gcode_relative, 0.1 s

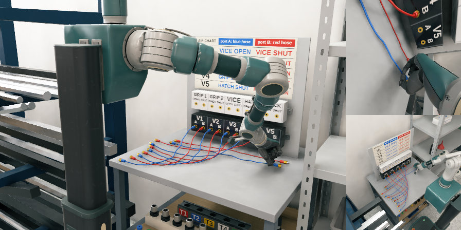R 597 -334 15, 5 -47 -88, 99 11 -1, 0, tips 17 39 107, 19 51 108, 6 44 68, -10 40 61, -21 39 55. Base. Camera -651 -737 562, 78 57 -26, 59 -81 0

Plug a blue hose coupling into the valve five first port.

G91 G1 X2.0 Y0.9 Z5.9 A0.2 B0.3 C3.6 S0.0
M100 (thumb) -1.1 -4.1 3.2
M100 (index) -1.1 4.0 3.2
M100 (little) -0.1 1.0 -0.5
